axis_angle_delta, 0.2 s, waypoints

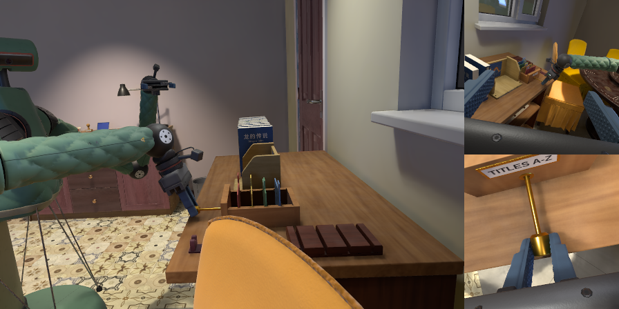R 624 -575 27, 36 -12 -93, -33 -94 0, 21. L 620 58 369, 16 -98 -7, -99 -16 3, 110. Base. Camera 511 -1358 337, 28 94 -21, 95 -29 -7

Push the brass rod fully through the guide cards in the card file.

right position: 3.5 -1.2 0.0; rotation: -0.44 -0.87 -0.23 0.4; gripper: 0.1
left position: 0.0 0.0 0.0
base: 0.0 0.0 0.0
